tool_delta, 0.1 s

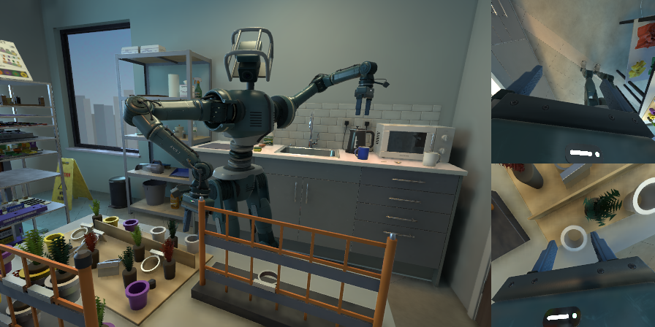R -164 403 739, -14 98 -17, -78 0 62, 64. L 582 -3 1224, 0 100 0, -70 0 -71, 110. Base. Camera 482, 1 22 98, 100 -3 0

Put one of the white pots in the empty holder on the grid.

R497500514500500500500 L500500500 B500500500
